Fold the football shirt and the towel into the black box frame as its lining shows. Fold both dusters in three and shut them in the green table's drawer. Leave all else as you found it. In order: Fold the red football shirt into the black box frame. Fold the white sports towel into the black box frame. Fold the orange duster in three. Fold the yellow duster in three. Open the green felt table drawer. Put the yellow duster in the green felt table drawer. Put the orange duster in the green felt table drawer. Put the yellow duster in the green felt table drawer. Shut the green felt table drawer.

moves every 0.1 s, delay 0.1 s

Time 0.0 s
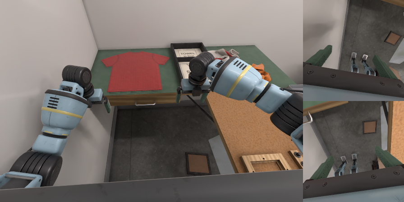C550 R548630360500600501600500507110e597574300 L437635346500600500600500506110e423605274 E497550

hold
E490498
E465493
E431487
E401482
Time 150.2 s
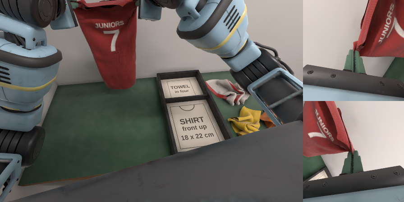C552 R491536376465541584509412546003e571562323 L445536369492531595507595470003e422580280 E485552

R496509526501501499500 L497510526
R497509526501501498500 L497509526499500500500
R497508525501501498500 L497509525499500500500
R497507524501501499500 L497507524
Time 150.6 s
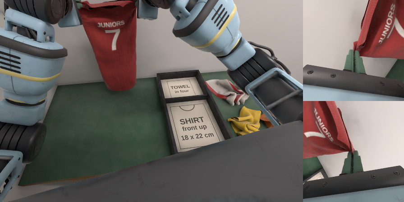C552 R490540387467541585507411546003e569562323 L444540381492533594508594468003e424577282 E485552

R497509525501501499500 L497508525499500500500
R497510523500501499500 L498510524
R498513514498500499500 L498513515498500500500
R499516504497499500500 L499517504496500500500
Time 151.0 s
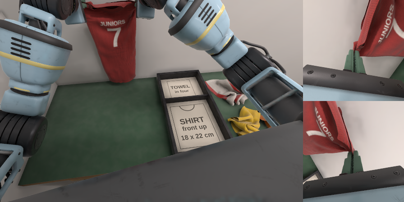C552 R488544397469542585506411546003e566562323 L443544391492534594508594466003e425574283 E485552

R500518499496499501500 L500518499495500499500
R501519497495499501500 L500519497495500499500
R502520490494499500500 L502521490495500499500
R503523481494499500500 L503523481495500499500
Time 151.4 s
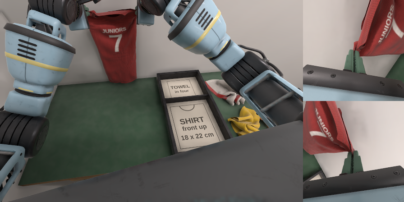C552 R488552396467547582506414551003e567565322 L443552390493541591509591460003e425577282 E485552

R503524475494498501500 L503524475494501499500
R503523475493498501500 L503524475494501499500e498521488
R504523475493499500500 L503524476494501498500
R504524476494499500500 L503524477494500498500
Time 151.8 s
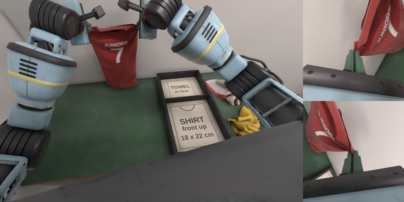C552 R489562386465554576505420559003e572572320 L445563380494549587510587452003e424586277 E485552

R503525476494498500500 L503524476494500499500
R503524476493498500500 L503524475494501499500
R503523475493499501500 L503524476494501498500
R503523476494499501500 L503524477494501498500
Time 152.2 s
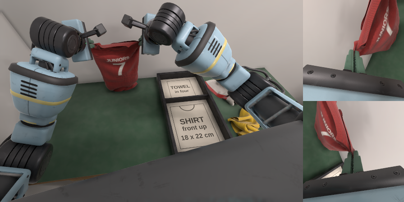C552 R491573376463561570503426567003e576579317 L446573369497556583512582444003e422594271 E485552

R503524476494498500500e511511493 L503524476494501499500
R503524476494498500500e511510493 L503524476494500499500
R503524475493499501500 L503525476494500499500
R503524476493499500500 L503524476494501498500
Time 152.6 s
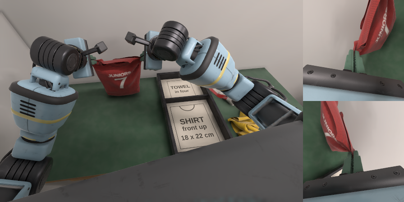C552 R492584365461567563502432573003e581584313 L448584359499563577514577438003e421601264 E485552

R503524476494498500500 L503524476493501498500
R503523475494498500500 L503523476493501497500
R503523475494499500500 L503524476494502497500
R503523476494499499500 L503523476494502497500
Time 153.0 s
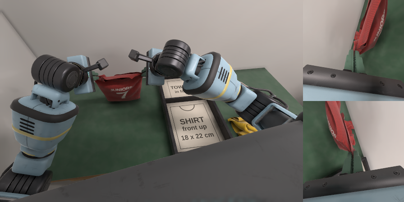C552 R494594354460572556501439579003e585589309 L449594348503570571515570430003e420607257 E485552

R503523476494499499500 L503524476494501497500e502514481
R503523476494499499500 L503523476494501497500e503513480
R504523476494499499500 L504523476494502497500
R504523476494499499500 L503523476494502497500
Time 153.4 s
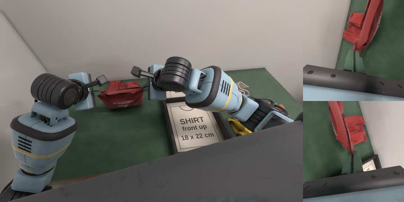C552 R495604344460577549499446584003e587594304 L450604338508576565517563424003e421613248 E485552

R503524475494499500500 L503524475493501496500
R503522476494499500500 L503523476494501496500
R503522476494498499500 L503523476494502497500
R503523476494498499500 L503523476494502497500
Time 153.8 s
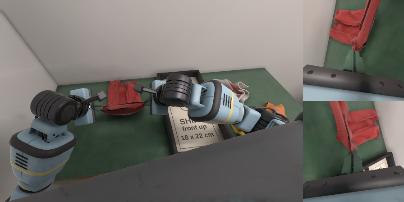C552 R497614333460582541497454589003e591598299 L452615327513581557518555418003e420618238 E485552

R503523475495499500500 L503523476494501497500
R503523475495499500500 L503523476494501497500
R503523475494499499500 L504523476494502497500e501507477
R503523476494499499500 L503524476493502497500e502507477
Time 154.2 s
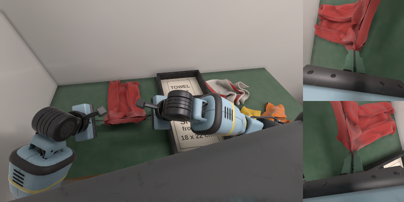C552 R498625322460585534495461592003e594603293 L453625316518585550519547414003e419621228 E485552

R503523476494499500500 L503523476493502497500
R503523475494499500500 L503523475494501497500
R503523475494498499500 L503523475494501497500
R503523476494498499500 L503523476494502496500
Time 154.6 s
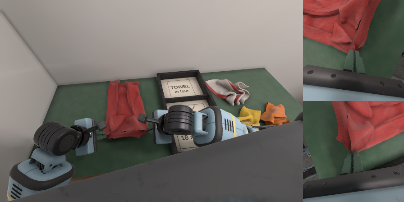C552 R500635312460588526493469595003e596606287 L455635306524588541519537409003e419623217 E485552

R504523476494499499500 L503523476494502496500
R504521477495499500500 L503522477494501497500
R502513485497499500500 L502513486
hold
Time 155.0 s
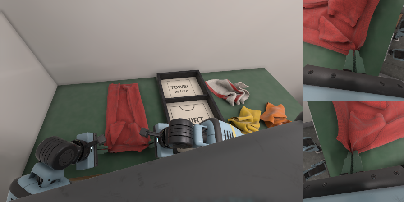C552 R501644302460590518491476597003e599608282 L456644296529590533518529406003e419623209 E485552

L500501500499500500500
hold
L500500500
R500500500
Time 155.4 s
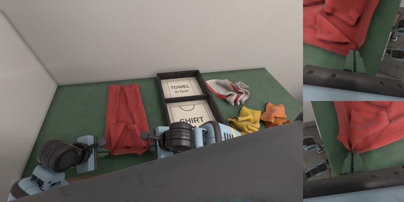C552 R501645301460590518491477597003e599608282 L456645295529590532518528406003e419623209 E485552

hold
R500500500500500500510 L500500500500500500506
R500501500500500500506 L500501500
R501501500500500500508 L500502500500500500513
R501501500 L500502500
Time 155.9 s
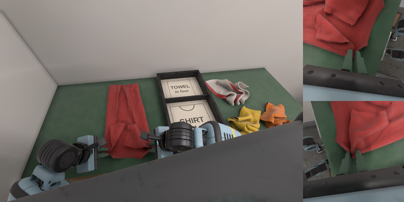C552 R501645301460590518491477597009e599608282 L456645295529590532518528406015e419623209 E485552

R500501500500500500510 L500502500500500500509
R500502500
R500498499500500500503 L500498500500500500503
R501492499 L499492499
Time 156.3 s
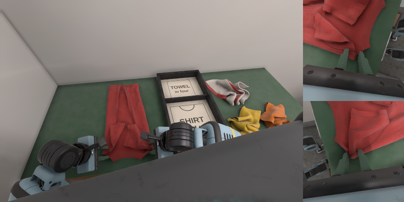C552 R501645301460590518491477597029e599608282 L456646295529590532518528406029e419623209 E485552

R502487499500500500503 L498487498500500500503e501500502
R503487498 L498486497
R505485502499500500500 L496485500
R509482508497499499500 L492483505502500500500
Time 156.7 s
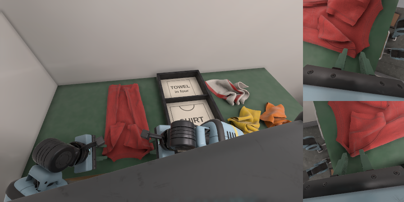C552 R502640301460590518491477597032e600607284 L456640295529590532518528406032e418623211 E485552

R511479513496499499500 L489480509503500499500
R512478515496500499500 L489479511503500499500
R509483512497500500500 L491484508502500499497
hold
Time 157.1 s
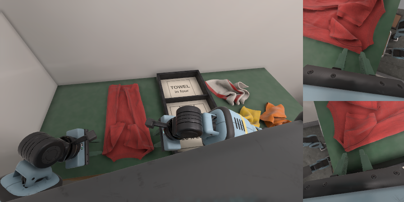C552 R507631306461591513490482598032e602601289 L451632298530588536519531407032e415622215 E485552

R501499501 L500499501
hold
R500500500
L500500500
hold
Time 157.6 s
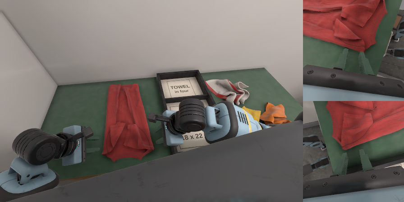C552 R508630307461591512490483598032e603601289 L451631299530588536519532407029e415622215 E485552

hold
L506506506494501499500
L512512513488502498500
L514513516486503498500e506496535
L514513515486503498500e500492535
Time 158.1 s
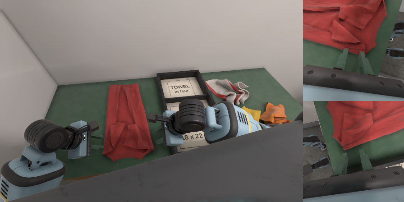C552 R507630307461591512490483598032e602601289 L455635303533592523517518403029e417621225 E485552

L513512514486503497500e497490534
L512511513487502497500e497489531
L507507509492501499500e498492519
L502502503
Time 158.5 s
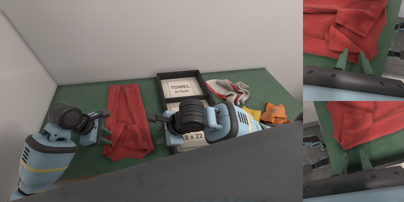C552 R508630307461591512490483598032e602601289 L459639308537593506514500401029e416617236 E485552

hold
hold
hold
hold
L501504500
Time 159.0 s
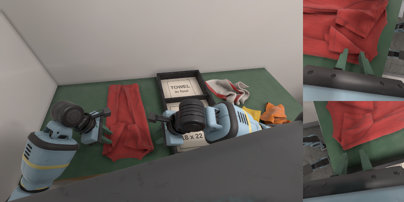C552 R507630307461591512490483598032e602601289 L460639309537593505514500401029e416616238 E485552

L502509500e495499498
L502511500e492498498
L501509501e492498499
L501505501
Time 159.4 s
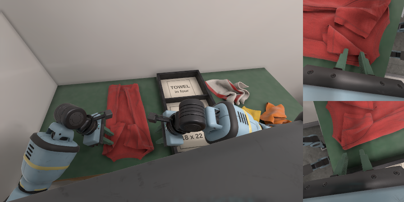C552 R508630307461591512490483598032e603601289 L460643309537593505514500401029e414616237 E485552

L500502500
hold
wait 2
L500501500
L500502500
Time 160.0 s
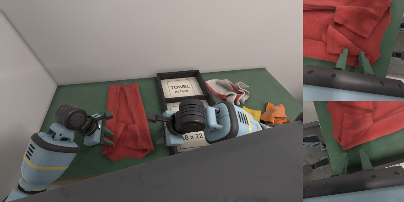C552 R508630307461591512490483598032e602601289 L460644309537593505514500401029e413616237 E485552

L500503500
L500503500
L500503500
L500502500
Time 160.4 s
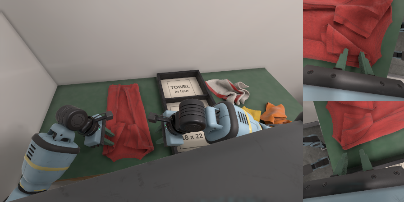C552 R508630307461591512490483598032e602601289 L460645309537593505514500401029e414616237 E485552

L500502500
L500502500
L500503500
L500503500
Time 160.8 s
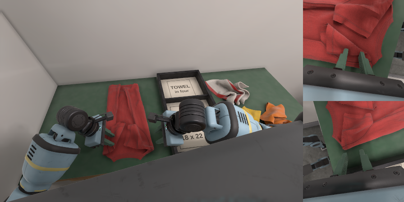C552 R508630307461591512490483598032e602601289 L460646309537593505514500401029e414616236 E485552

L500502500
L500502500
L500502500
hold
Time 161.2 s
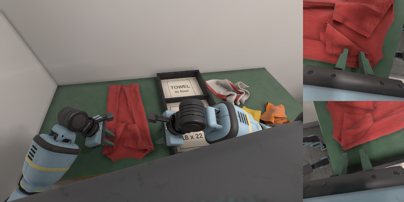C552 R508630307461591512490483598032e602601289 L460647309537593505514500401029e414616236 E485552

L500501500
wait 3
L500501500500500500497
hold
hold
L500502500
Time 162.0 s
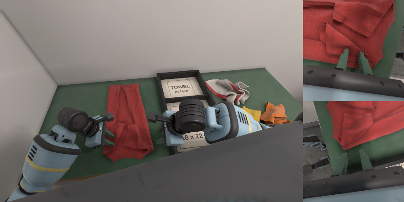C552 R508630307461591512490483598032e602601289 L460647309537593505514500401027e414616236 E485552

hold
hold
hold
L500502500
L500502500500500500496
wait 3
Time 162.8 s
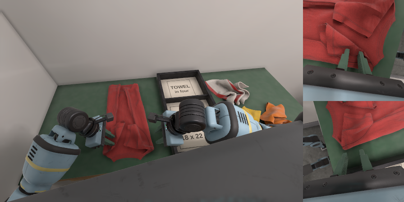C552 R508630307461591512490483598032e602601289 L460647309537593506514500401023e413616236 E485552

L501502499499500500495
hold
hold
L500502499500500500500
L500502499500500500496
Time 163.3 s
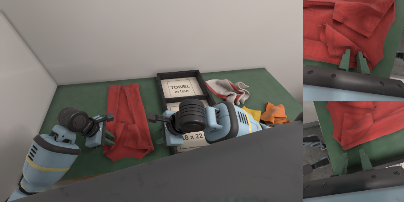C552 R508630307461591512490483598032e603601289 L460647309537593505514500401019e414616236 E485552

hold
hold
hold
L501502500500500500496
hold
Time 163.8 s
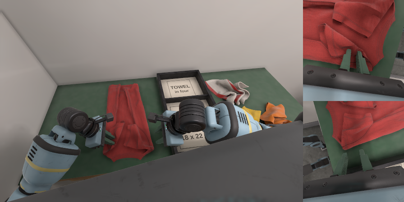C552 R508630307461591512490483598032e602601289 L460647309537593506514500401012e413616236 E485552

hold
hold
L500502500499500500497
L500503500499500500505
hold
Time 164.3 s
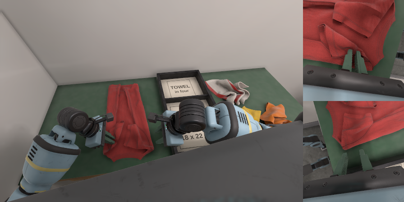C552 R508630307461591512490483598032e602601289 L460648309537593505514500401008e413616236 E485552

L500502499
L500502499500500500505
hold
hold
